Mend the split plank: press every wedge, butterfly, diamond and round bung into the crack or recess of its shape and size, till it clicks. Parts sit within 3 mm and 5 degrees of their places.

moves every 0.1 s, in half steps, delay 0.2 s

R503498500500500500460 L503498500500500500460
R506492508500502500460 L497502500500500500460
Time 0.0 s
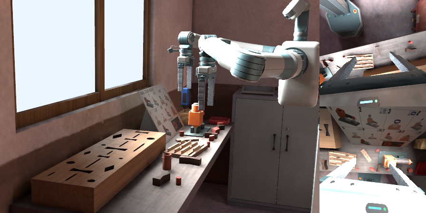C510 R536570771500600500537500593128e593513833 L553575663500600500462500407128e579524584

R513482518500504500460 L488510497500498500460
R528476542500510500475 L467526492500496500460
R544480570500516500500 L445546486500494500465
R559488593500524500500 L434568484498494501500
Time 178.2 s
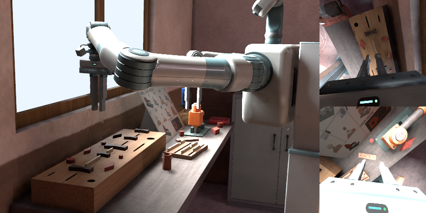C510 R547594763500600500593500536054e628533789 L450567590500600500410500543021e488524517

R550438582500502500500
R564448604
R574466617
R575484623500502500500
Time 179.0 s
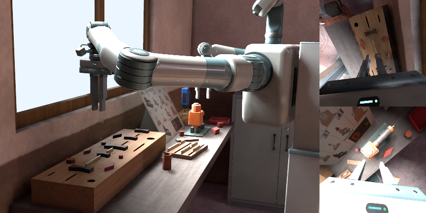C510 R564584792500600499594500535054e646530789 L450567590500600500410500543021e488524517

R574560617e544512492
R569576611503502500500e535516494
R566582608
R565588606503502500500
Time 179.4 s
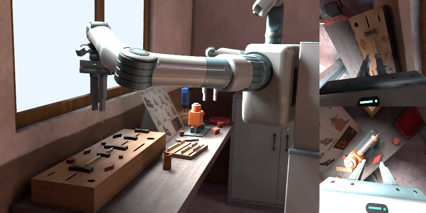C510 R575591811500600499594500534054e656531787 L450567590500600500410500543021e488524517

R565588606503504500500
R564590604
R562592601
R557590592
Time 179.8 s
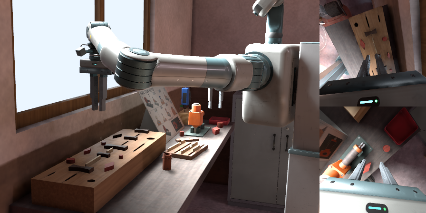C510 R586605828500600500595500532054e660534786 L450567590500600500410500543021e488524517

R547584577
R533564552
R517544527
R507522510
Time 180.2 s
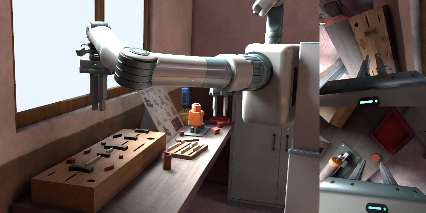C510 R595619843500600500595500532054e658538787 L450567590500600500410500543021e488524517

R501508502500502500500
R500502500500502500500
hold
R500498497
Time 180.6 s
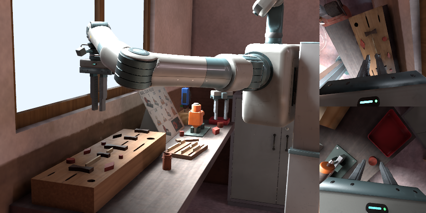C510 R596624845500600500595500531054e656540787 L450567590500600500410500543021e488524517

hold
R503502498
R502512499
R502522499
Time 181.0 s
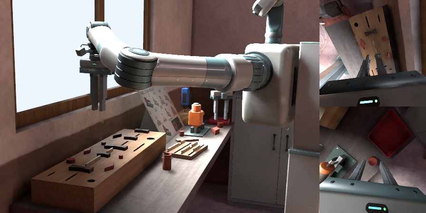C510 R596624845500600500595500531054e656540787 L450567590500600500410500543021e488524517

R500532497
R500534497
R500528497
R502520499
